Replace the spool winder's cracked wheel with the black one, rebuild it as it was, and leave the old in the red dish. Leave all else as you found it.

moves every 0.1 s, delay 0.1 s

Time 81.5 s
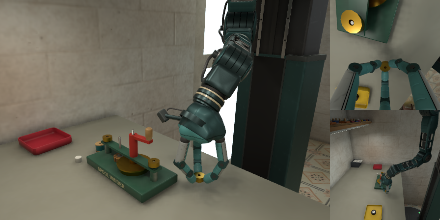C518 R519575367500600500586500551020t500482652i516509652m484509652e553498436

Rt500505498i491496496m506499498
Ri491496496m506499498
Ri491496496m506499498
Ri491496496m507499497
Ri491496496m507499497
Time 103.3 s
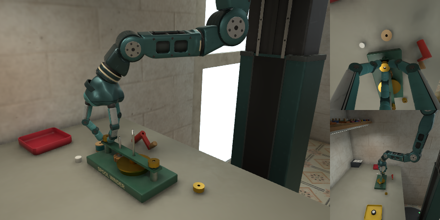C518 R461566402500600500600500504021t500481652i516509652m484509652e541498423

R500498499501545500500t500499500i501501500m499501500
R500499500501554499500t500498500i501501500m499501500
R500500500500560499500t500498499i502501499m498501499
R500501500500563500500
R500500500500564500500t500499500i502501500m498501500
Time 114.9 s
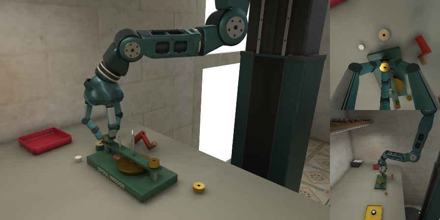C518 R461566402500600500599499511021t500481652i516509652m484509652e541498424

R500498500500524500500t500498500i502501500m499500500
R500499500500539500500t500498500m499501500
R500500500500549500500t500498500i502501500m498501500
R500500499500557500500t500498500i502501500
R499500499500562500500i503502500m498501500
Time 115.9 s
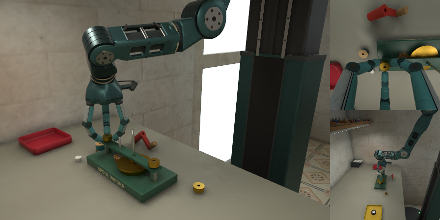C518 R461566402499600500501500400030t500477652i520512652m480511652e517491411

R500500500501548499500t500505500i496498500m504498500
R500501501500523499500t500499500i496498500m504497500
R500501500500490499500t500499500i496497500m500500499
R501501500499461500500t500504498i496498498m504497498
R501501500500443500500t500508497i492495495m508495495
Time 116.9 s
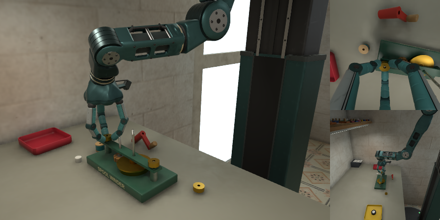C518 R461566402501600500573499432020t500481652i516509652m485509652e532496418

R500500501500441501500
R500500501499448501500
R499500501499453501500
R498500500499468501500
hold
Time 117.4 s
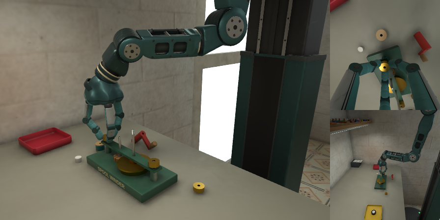C518 R461566402501600501600499507020t500481652i516509652m485509652e540498423

R499500500499497501500
hold
hold
R499499500t500507497i493496496m507496496
R499498500500503500500t500503499i497498499m503498499
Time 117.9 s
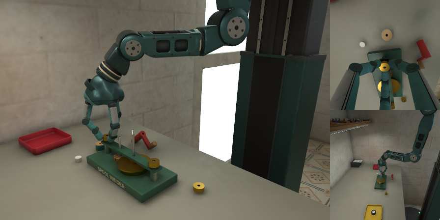C518 R461566402500600500599500513020t500481653i516509652m485509652e541498424

R499498500500518500500t500499500i501500500m499500500
R499498500500534500500t500499500
R499499500500545500500t500498500i502501500m499501500
R500500500500554500500t500498500i502501500m499501500
R500500499500560500500t500496500i503502500m498501500
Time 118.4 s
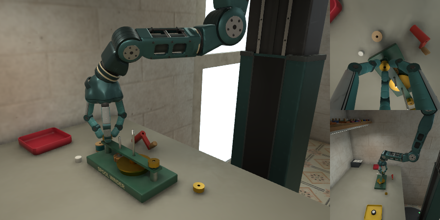C518 R461566402500600500584500445026t500478653i518510652m482510653e537497421

R499500499501563500500m497501499
R498500499501563499500t500498500i502501500
R499500500500564499500i502501500m498501500
R500500500500564500500t500505500i496498500m503498501
R500500500500564500500t500506500m503498501
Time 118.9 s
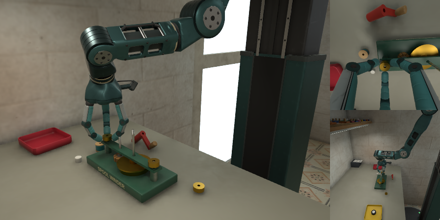C518 R461566402499600500487500401028t500477653i519511653m481511653e519491412

R500499500500556499500t500506499m504498500
R500500501500533499500t500506500i495497500m505497500
R500501500500504499500t500503498i497498498m503498498
R500502499500472500500t500506497i492496496m507496496
R500502499499449500500t500508495i488493493m511494493
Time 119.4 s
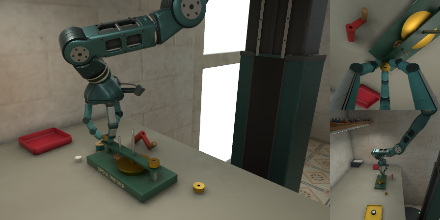C518 R461566402500600500463500407021t500481653i516509652m484509652e512488410

R500501499500438500500t500508497i490494495m509495496
R500500500500436500500t500508497i490494495m510494496
R500500499500435501500t500508497m510494495
R500500500500435501500
R500500500500436501500
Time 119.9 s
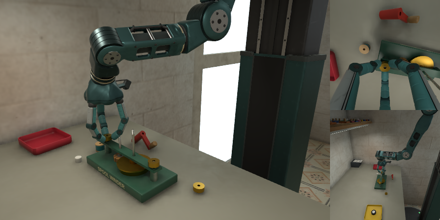C518 R461566402501600500575500433020t500481652i516509652m484509652e531496417

R500500500499438501500
R500500500499445501500
R500500500499451501500
R500500500500462501500t500505498i494497497m506497497
R500499500500480501500t500501500i499500500m501500500
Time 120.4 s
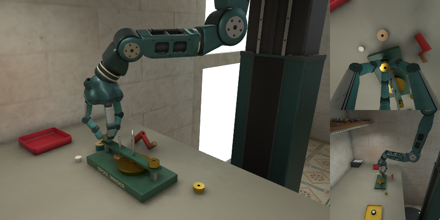C518 R461566402500600500599500511021t500481652i516509652m484509652e540498423

R500498500500502500500t500499500i501500500m499500500
R501499500500524500500t500498500i501501500m499501500
R500499499500538500500t500498499i502501499m498501499
R500500499500549500500t500497500i502501500m498501500
R500500500500557500500t500497500i503502500m497502500
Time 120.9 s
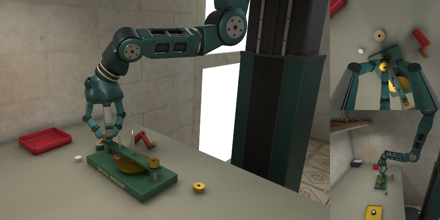C518 R461566402501600500594499466026t500478652i518510652m482511652e538498421

R499500500500562500500i502501500m498501500
R498499499500563500500
R499499499501563500500m499501500
R499500499501564499500t500501500i501500501
R500500500500564499500t500505500i497498501m503498501
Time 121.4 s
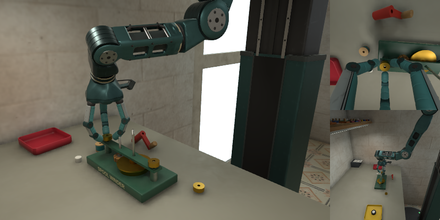C518 R461566402499600500512500401031t500476652i520512652m480512652e521492412

R499499500500563499500
R500500501500547499500t500505500i495497500m504498500
R500501501500523499500t500501500i495497500m505497500
R501502500500491500500t500502499i497498499m503498499
R500501499500461500500t500505498i493496496m507496497
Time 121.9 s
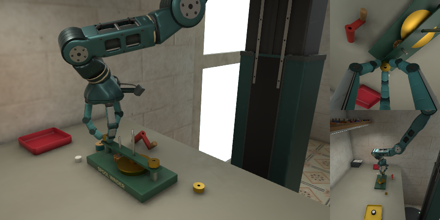C518 R461566402500600500455500411022t500480653i517510654m484509653e511487410

R501501499500443500500t500509496i489494493m509495494
R501500500500437500500t500509496i489493493m510494494
R501500500500436500500i490494494
R501500500500436500500i490494495
R501500500499436501500
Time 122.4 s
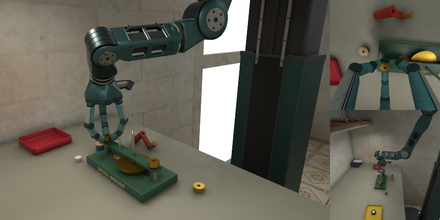C518 R461566402501600500565500424020t500482652i516509652m485509652e528495416

R501500500499436501500
R501500500500440501500
R501500501500447501500
R500500501499454501500
R500499501499469501500
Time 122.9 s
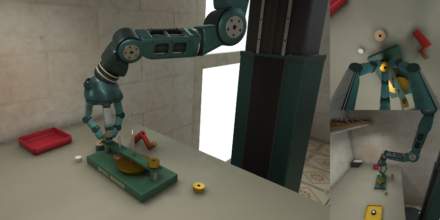C518 R461566402501600501600499501020t500482652i516509652m484509652e540498423

R500499501499486501500
hold
hold
Rt500506497i491494495m508495496
R500498500500503500500t500503499i496498498m503498498
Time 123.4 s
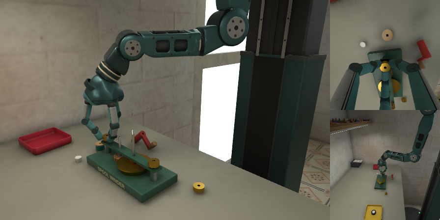C518 R461566402500600500599500513020t500482652i516509652m484509652e541498424

R500498500500518500500t500499500i501500500m499500500
R500498500500534500500t500499500
R500498500500545500500t500499500i502501500m499501500
R501499500500554499500t500498500i502501500m498501500
R500500499500560500500t500497500i503502500m497502500
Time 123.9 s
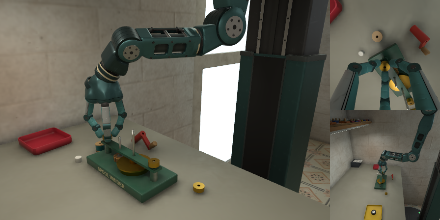C518 R461565402500600500584499445026t500479652i518511652m482511652e536497420

R499500499500563500500i502501500
R498500499500563500500
R499500500500564499500
R500500500500564499500t500504500i497498500m503498500
R500500500500564499500t500505500i496498500m504498500
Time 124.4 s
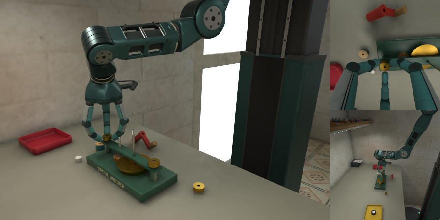C518 R461565402499600499499499400029t500477652i520511652m480511652e519491412

R500500500501556499500t500505500
R500500500501533499500t500500499i496498500m504498500
R500501500500504499500t500501500i499500500m501500500
R500501500499472500500t500504498i496497498m504497498
R501501500499449500500t500508497i492495496m508495496
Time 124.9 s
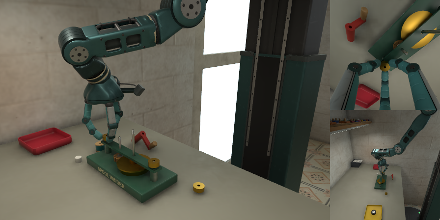C518 R461566402500600500464500407023t500480653i517510653m484509652e512488410

R501500500500438500500t500509496i490494495m509495495
R500500500500437500500t500509496i490494495m509495495
R500500500500436501500
R500500501500436501500
R500500501500436501500
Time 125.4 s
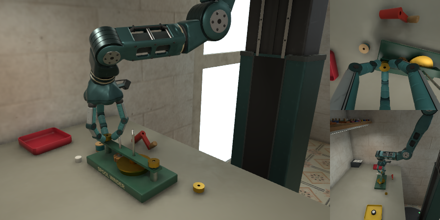C518 R461566402501600500575499434020t500481652i516509652m485509651e531496417

R500500501500439501500
R500500501499445501500
R500500500499451501500
R499499500499463501500t500505498i495497497m505497498
R499498500500480501500t500501500i499500500m501500500
